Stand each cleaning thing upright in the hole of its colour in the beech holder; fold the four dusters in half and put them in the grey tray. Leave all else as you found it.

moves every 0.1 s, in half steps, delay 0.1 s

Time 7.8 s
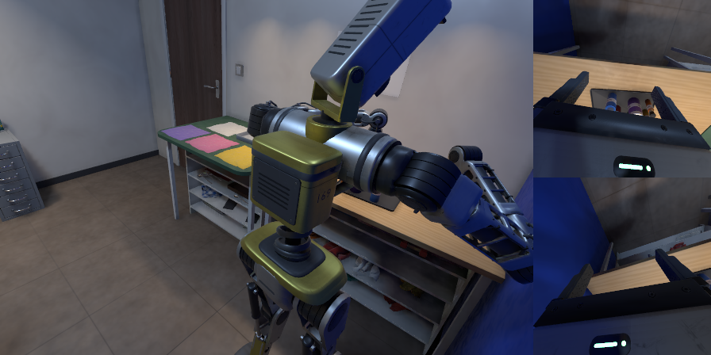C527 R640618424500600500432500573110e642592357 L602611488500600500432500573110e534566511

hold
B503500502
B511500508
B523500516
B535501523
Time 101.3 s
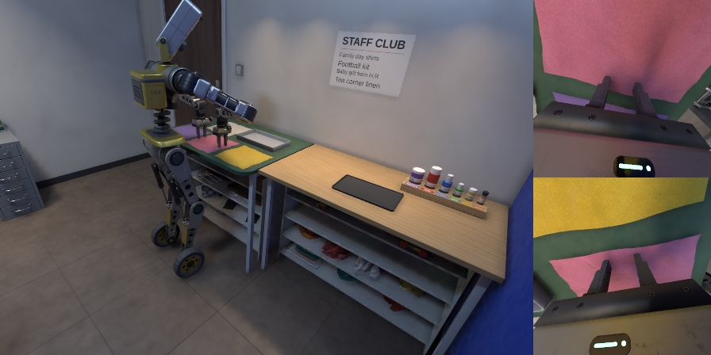C527 R439658650500600500437500423041e480588593 L399657685500600500437500423040e343590728

hold
L500500500
R500502500 L500502500
R500504500
R500506500 L500502500
L500502500
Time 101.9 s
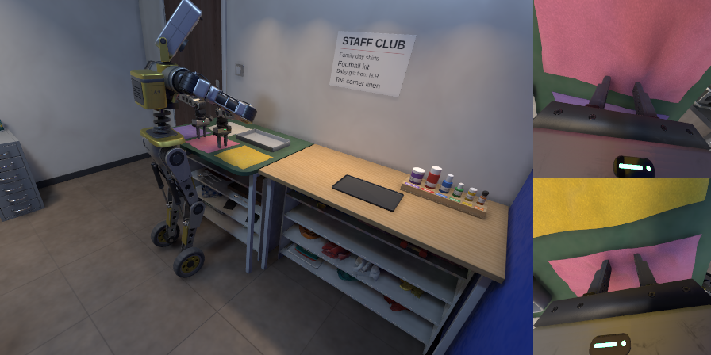C527 R439658650500600500437500423041e480588593 L399658685500600500437500423040e343590728

R500502500 L500504500
R500502500
R500504500
R500504500500500500494 L500502500500500500495
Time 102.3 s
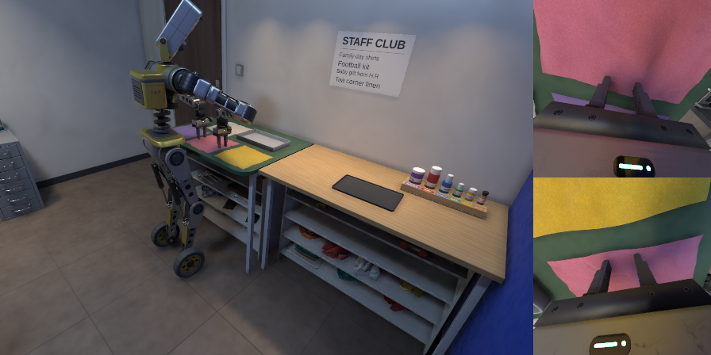C527 R439659650500600500437500423041e480588593 L399658685500600500437500423040e343590728

hold
L500504500
R500502500
R500504500500500500495 L500502500500500500495
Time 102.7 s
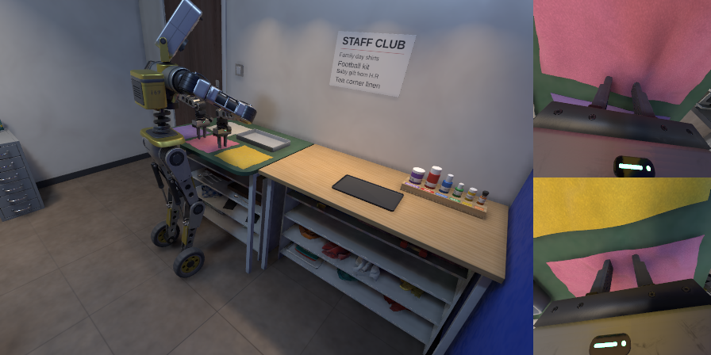C527 R439659650500600500437500423035e480588593 L399659685500600500437500423035e343590728

R500504500
R500504500500500500495 L500502500500500500495
R500504500 L500504500
R500506500
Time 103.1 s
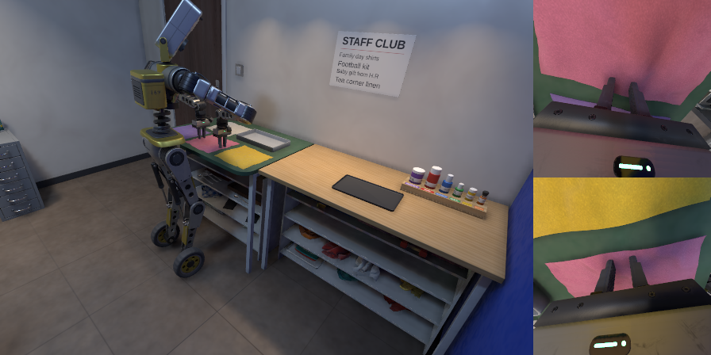C527 R439660650500600500437500423025e480589593 L399660685500600500437500423025e343590728

L500502500
R500504500 L500504500
L502506501
R500504500500500500494 L502506501500500500494
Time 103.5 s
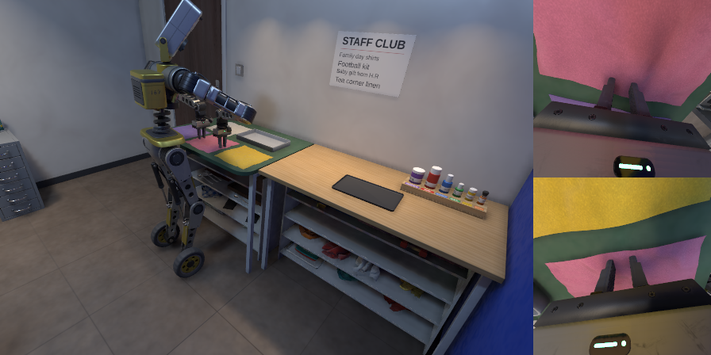C527 R439660650500600500437500423025e480589593 L399660685500600500437500423025e343590727

hold
R500506500 L500506500
hold
R500504500500500500494 L500504500500500500494
hold
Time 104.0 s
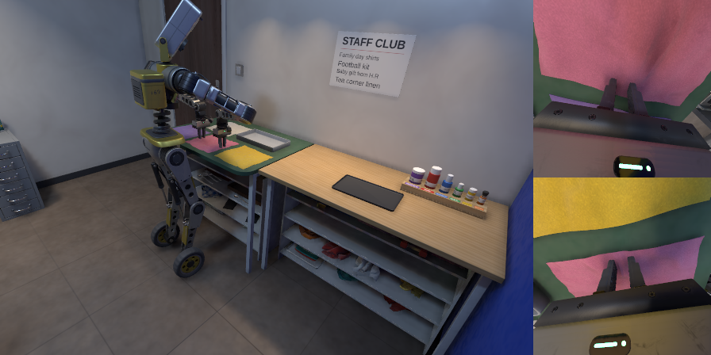C527 R439660650500600500437500423015e480589593 L400660685500600500437500423015e344591727

hold
L500506500
R500504500502500501494 L500506500500500500494
hold
hold
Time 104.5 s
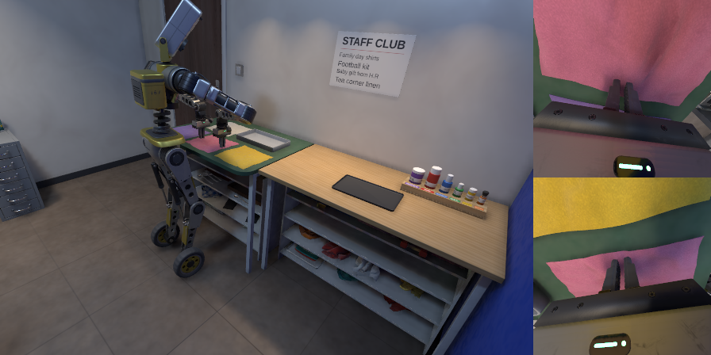C527 R439660650500600501437500423009e480589592 L400660685500600501437500423009e344591727

hold
R500506500500500500495 L500504500498500499495
L500504500498498499495
hold
